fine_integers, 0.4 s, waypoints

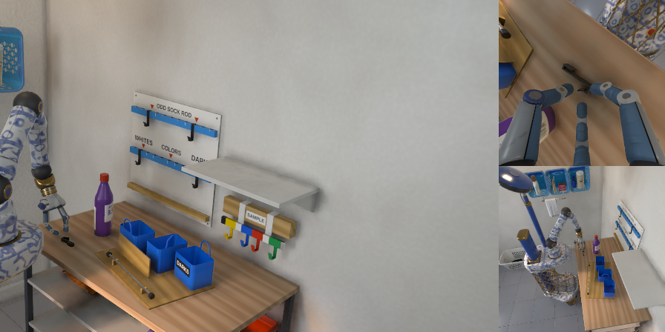R 377 117 848, 7 -47 -88, -7 88 -47, 30, tips 0 -23 147, 20 12 147, -20 12 147. Base. Camera -629 -1523 1759, 77 57 -30, 62 -78 11
37706,11652,84823,-1313,29943,-7476,3044,0,-2329,14694,2036,1173,14687,-1973,1158,14680,0,0,0

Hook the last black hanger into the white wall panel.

37697,10769,86666,6542,30045,-3557,3096,0,-2325,14698,2068,1181,14677,-2087,1171,14646,-5,-7,-1
